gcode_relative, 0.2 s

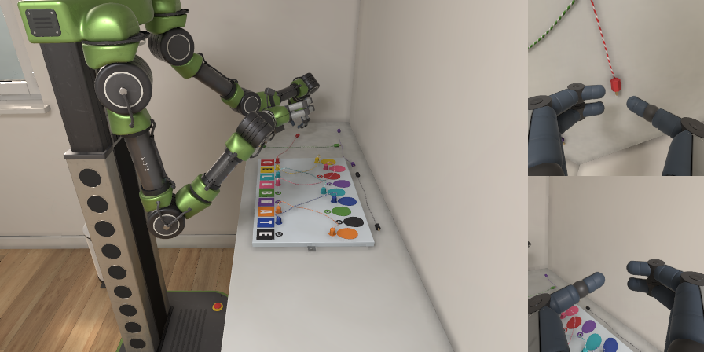R 518 37 1245, 82 55 13, 49 -81 32, 25, tips 0 -22 129, 12 21 130, -12 21 131. L 527 655 916, 4 3 -100, -78 63 -1, 25, tips 0 21 129, 12 -21 131, -12 -21 131. Base. Camera 424 -1072 1629, -3 87 -50, 100 2 -3

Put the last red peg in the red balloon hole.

T1 G91 G1 X0.0 Y0.0 Z0.0 A0.0 B0.0 C0.0 S25.3
T2 G91 G1 X0.1 Y0.4 Z-6.2 A0.0 B-0.2 C-0.5 S24.8
